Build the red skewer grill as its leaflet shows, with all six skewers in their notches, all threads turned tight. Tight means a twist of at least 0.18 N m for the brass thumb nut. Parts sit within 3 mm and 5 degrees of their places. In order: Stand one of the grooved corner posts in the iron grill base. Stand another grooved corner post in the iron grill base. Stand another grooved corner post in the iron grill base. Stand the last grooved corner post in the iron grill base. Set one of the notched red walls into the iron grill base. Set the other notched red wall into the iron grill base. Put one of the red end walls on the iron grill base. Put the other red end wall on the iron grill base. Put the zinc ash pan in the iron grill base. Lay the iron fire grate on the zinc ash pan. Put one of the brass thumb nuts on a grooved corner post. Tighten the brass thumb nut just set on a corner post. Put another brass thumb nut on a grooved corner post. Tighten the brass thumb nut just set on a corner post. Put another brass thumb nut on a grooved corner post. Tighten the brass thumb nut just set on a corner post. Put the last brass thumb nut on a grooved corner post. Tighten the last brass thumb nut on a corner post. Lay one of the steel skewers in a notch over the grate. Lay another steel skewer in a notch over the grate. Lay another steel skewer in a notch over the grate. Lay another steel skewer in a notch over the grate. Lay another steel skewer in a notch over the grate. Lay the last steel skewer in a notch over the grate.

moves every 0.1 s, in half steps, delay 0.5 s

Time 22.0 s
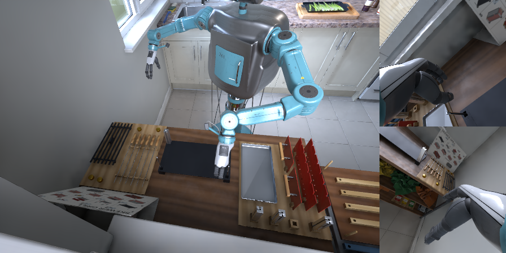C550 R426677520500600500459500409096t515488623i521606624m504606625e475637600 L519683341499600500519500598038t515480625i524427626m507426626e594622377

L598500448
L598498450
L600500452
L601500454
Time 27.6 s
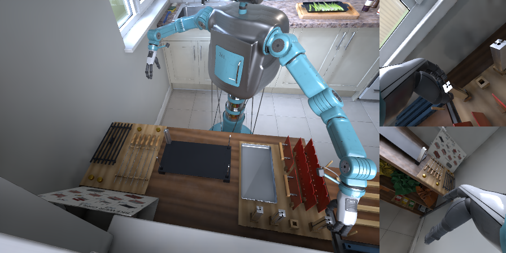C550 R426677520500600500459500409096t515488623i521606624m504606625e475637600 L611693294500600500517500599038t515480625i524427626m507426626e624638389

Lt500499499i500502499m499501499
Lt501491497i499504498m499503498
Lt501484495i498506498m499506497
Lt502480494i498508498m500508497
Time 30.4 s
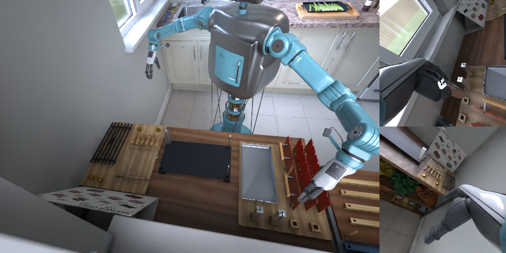C550 R426677520500600500459500409096t515488623i521606624m504606625e475637600 L589659310501600499576500565019t515470624i524436625m507436625e630630388

L409500561502538502500
L409500561500538502500
L409500561500536500500
L409498559500536500500
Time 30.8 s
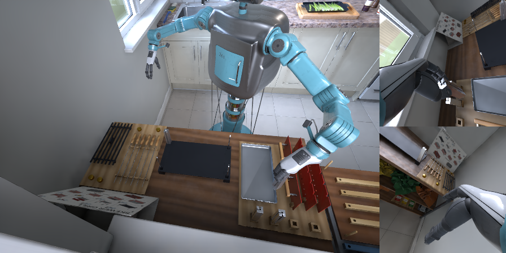C550 R426677520500600500459500409096t515488623i521606624m504606625e475637600 L567660325501600499592500539019t515470624i524436625m507436625e627634388

L418498556502534500500
L426500549502530502500
L446500536500524502500
L465500524500516500500
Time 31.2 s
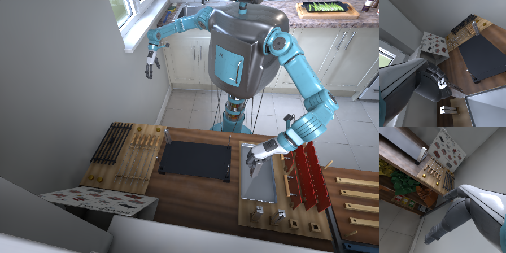C550 R426676520500600500459500409096t515488623i521606624m504606625e475637600 L548660338500600499599500512019t515470624i524436625m507436625e618638386

L483498512
hold
L500500500
hold
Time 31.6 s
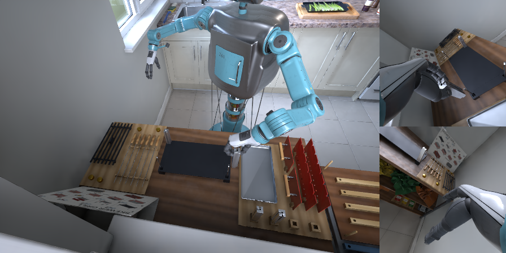C550 R426677520500600500459500409096t515488623i521606624m504606625e475637600 L531660349500600500599500488019t515470624i524436625m507436625e606640384

hold
hold
hold
hold
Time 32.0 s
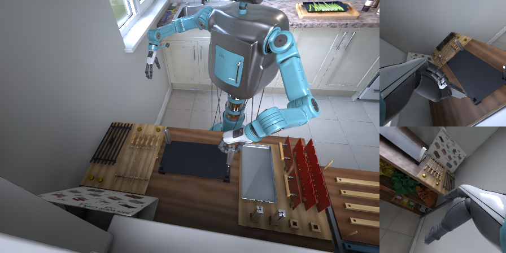C550 R426677520500600500459500409096t515488623i521606624m504606625e475637600 L528660351501600500599499484019t515470624i524436625m507436625e602641383

L500500500
L502504502500500502500
L502506502
L502508502
L502508502
L500508500
L500508500
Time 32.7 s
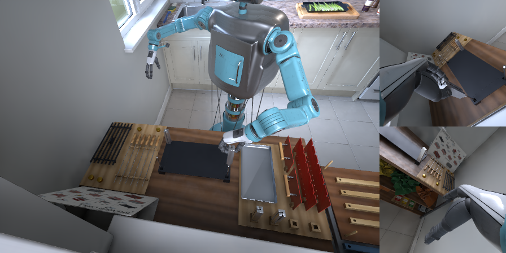C550 R426677520500600500459500409096t515488623i521606624m504606625e475637600 L528660351500600500599500484019t515470624i524436625m507436625e602641383

L500508500
L500506500
Lt501482494
hold
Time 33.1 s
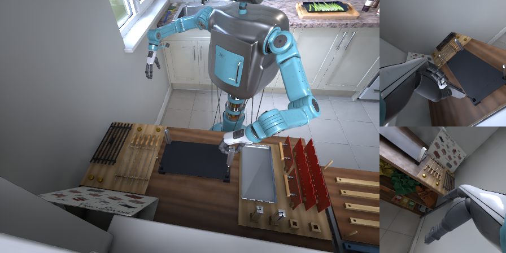C550 R426677520500600500459500409096t515488623i521606624m504606625e475637600 L529662352500600500599500484019t515470624i524436625m507436625e603642384

hold
L500512502
L500528502
L500542500
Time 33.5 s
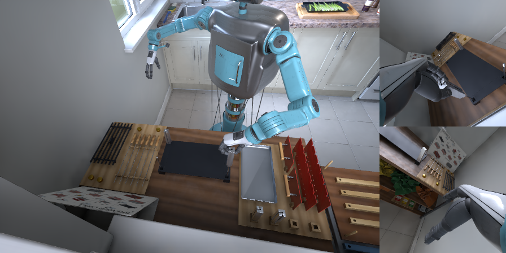C550 R426677520500600500459500409096t515488623i521606624m504606625e475637600 L529663351500600500599500484019t515470624i524436625m507436625e603643384

L500550498
L500554500
L500554500
L502554500
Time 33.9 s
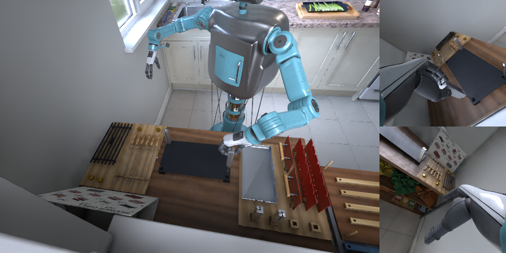C550 R426677520500600500459500409096t515488623i521606624m504606625e475637600 L528665352500600500599500484019t515470624i524436625m507436625e604643385

L502556500
L500554500
L500550502
L500538502
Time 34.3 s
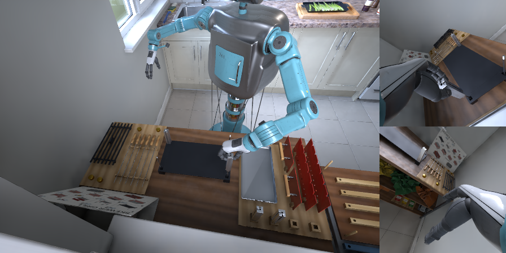C550 R426677520500600500459500409096t515488623i521606624m504606625e475637600 L528675351500600500599500484019t515470624i524436625m507436625e605647387

L500528500
L500524500
L500524500
L500524500
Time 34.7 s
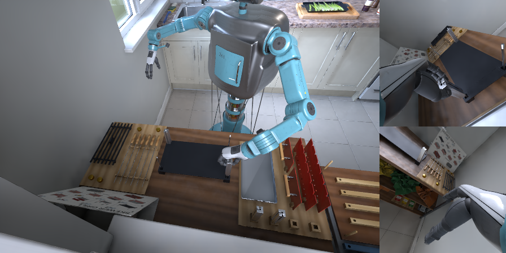C550 R426677520500600500459500409096t515488623i521606624m504606625e475637600 L529686351500600500599500484019t515470624i524436625m507436625e605651390

L500522500
L500514500
hold
hold
